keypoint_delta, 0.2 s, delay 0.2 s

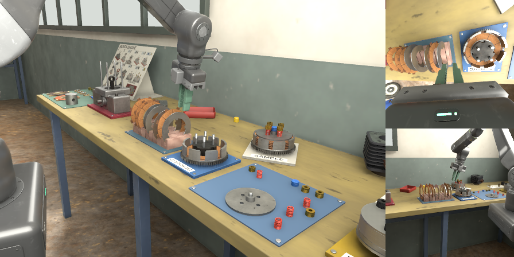R -22 216 887, -11 97 23, 54 25 -80, 14. Base. Camera 360, 0 31 95, 100 -2 0

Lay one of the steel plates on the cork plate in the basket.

R466487561521515448527499450 B500500500
